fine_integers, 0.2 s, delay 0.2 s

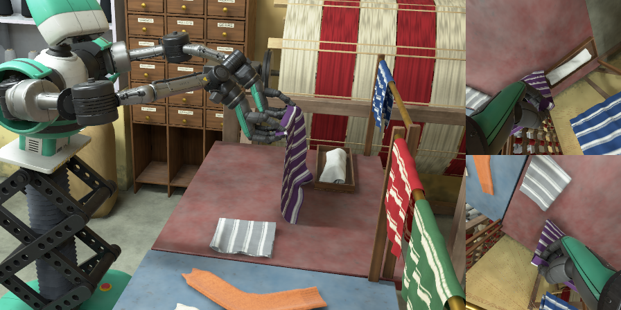R 734 -117 1063, 100 -1 -10, -10 0 -100, 0, tips 15 43 122, 21 55 125, 4 53 124, -13 51 122, -27 53 110. L 744 126 1061, 99 0 -11, 11 -1 99, 0, tips 15 -43 122, 22 -55 125, 4 -54 124, -13 -51 122, -27 -53 109. Base. Camera 817 -1368 1513, -15 91 -39, 98 18 3
73428,-11672,106264,-12750,12858,-11689,0,1483,4270,12220,2123,5522,12456,390,5263,12421,-1277,5075,12173,-2723,5284,10965,74396,12612,106110,12929,12860,11604,0,1514,-4343,12220,2162,-5517,12472,385,-5432,12442,-1258,-5132,12190,-2736,-5298,10943,0,0,0

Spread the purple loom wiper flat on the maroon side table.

68163,-11752,101995,-12758,12882,-11681,12,1575,4725,12067,2053,5141,12357,404,5139,12365,-1277,5068,12173,-2717,5281,10966,69086,12565,102052,12955,12933,11555,34,1580,-4773,12030,2040,-5128,12384,400,-5303,12387,-1258,-5179,12188,-2716,-5353,10941,-20,14,0
